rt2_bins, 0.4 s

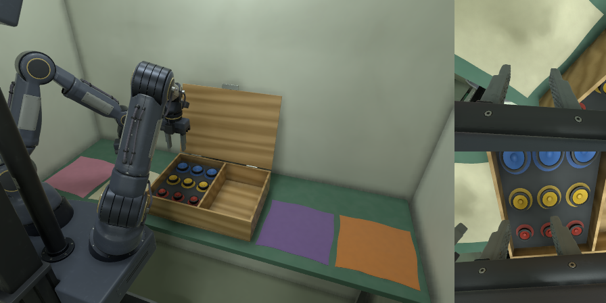R 459 -148 231, 0 0 -100, 0 -100 0, 51. L 401 29 136, 0 0 -100, 50 -87 0, 50. Base. Camera -415 -674 846, 79 28 -54, 34 -94 0

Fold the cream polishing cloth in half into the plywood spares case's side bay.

0 142 190 98 128 128 128 137 97 147 107 128 128 75 140 128 128 128
